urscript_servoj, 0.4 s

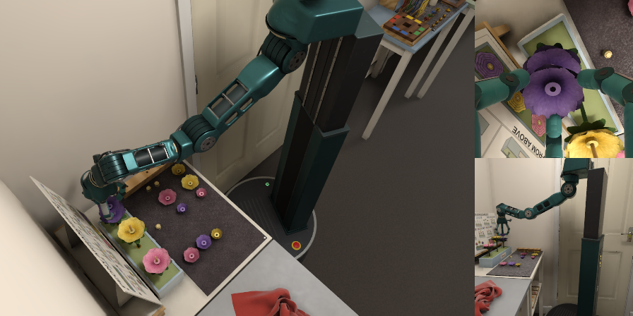R joints -17 55 53 -31 -81 -131, 674 122 204, 0 0 -100, -82 57 -1, 56, tips 0 -36 152, 31 18 152, -32 18 152. Torso joints 732. Base. Camera 535 765 1249, -23 -53 -81, -94 34 5
servoj([-0.2962, 0.9534, 0.9166, -0.5398, -1.4114, -2.2801])
rq_move(159)
set_thumb([0.000, -0.036, 0.152])
set_index([0.031, 0.018, 0.152])
set_middle([-0.032, 0.018, 0.152])
set_torso([0.732])
set_base([0.000, 0.000, 0.0000])

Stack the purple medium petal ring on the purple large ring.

servoj([-0.2965, 0.9399, 0.8620, -0.5466, -1.3536, -2.2440])
rq_move(184)
set_thumb([0.000, -0.029, 0.151])
set_index([0.023, 0.011, 0.150])
set_middle([-0.025, 0.011, 0.150])
